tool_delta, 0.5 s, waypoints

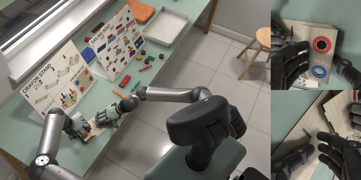R -149 1312 772, -71 70 -11, -69 -72 -11, 5, tips 0 -11 144, 23 11 146, 0 11 147, -23 11 147. L -232 1280 702, 29 91 29, -66 41 -63, 39, tips 0 38 145, 23 -20 148, 0 -19 148, -23 -19 147. Base. Camera 1336, 3 79 61, 100 -3 0

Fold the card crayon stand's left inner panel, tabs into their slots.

R505490507501501500522t500478505i500501500m500500500r500500500 L499506503493500500497t500500500i500501500m500502500r500502500 B500500500
